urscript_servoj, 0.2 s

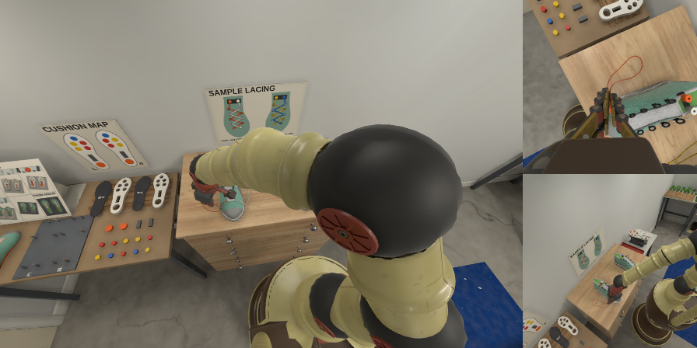R joints -39 -7 33 108 3 30 -30, 419 333 1059, 19 18 -96, 91 -40 11, 2. Torso joints 252. Camera 43 190 1733, 57 -10 -82, -16 -99 1
servoj([-0.6868, -0.1270, 0.5845, 1.8880, 0.0464, 0.5233, -0.5160])
rq_move(251)
set_torso([0.252])

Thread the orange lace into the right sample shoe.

servoj([-0.6594, -0.1935, 0.5956, 1.9358, 0.0717, 0.4703, -0.8754])
rq_move(255)
